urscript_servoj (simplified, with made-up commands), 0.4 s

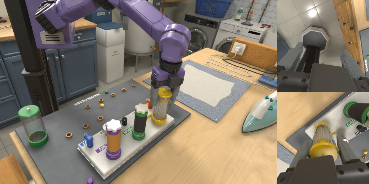R joints 123 22 -54 59 60 -86 47, 468 -655 145, 0 0 -100, -99 -12 0, 66. L joints 126 5 77 87 95 101 -136, 417 -75 247, 0 0 -100, 0 -100 0, 94. Torso joints 751. Base. Camera 244 -1114 509, 23 79 -56, 97 -22 8
right: servoj([2.1521, 0.3891, -0.9346, 1.0280, 1.0495, -1.4983, 0.8159])
right: rq_move(76)
left: servoj([2.2019, 0.0886, 1.3363, 1.5128, 1.6648, 1.7686, -2.3746])
left: rq_move(0)
set_torso([0.751])
set_base([0.000, 0.000, 0.0000])

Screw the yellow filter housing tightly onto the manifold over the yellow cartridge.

right: servoj([2.2134, 0.4358, -0.8370, 1.0276, 0.8846, -1.4545, -0.2021])
left: servoj([2.2010, 0.0889, 1.3359, 1.5138, 1.6644, 1.7673, -2.3736])
set_base([0.000, 0.000, 0.0001])
